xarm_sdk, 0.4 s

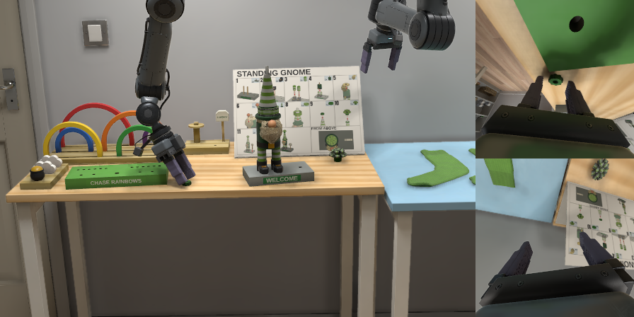R 335 -302 273, 31 0 -95, -1 100 0, 94. L 282 378 23, -35 -37 -86, 73 -69 0, 46. Base. Camera -1465 908 614, 89 -35 -29, -38 -93 -3
right.set_servo_cartesian([335.2, -301.5, 273.0, 179.9, 17.9, -179.7])
right.set_gripper_position(850)
left.set_servo_cartesian([281.8, 377.9, 23.5, -179.9, 30.3, 46.6])
left.set_gripper_position(413)
base.move(0.0, 0.0, 0.0)

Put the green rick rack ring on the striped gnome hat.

right.set_servo_cartesian([335.3, -301.0, 272.9, 179.9, 17.9, -179.7])
left.set_servo_cartesian([280.2, 376.4, 18.5, -179.9, 30.2, 46.7])
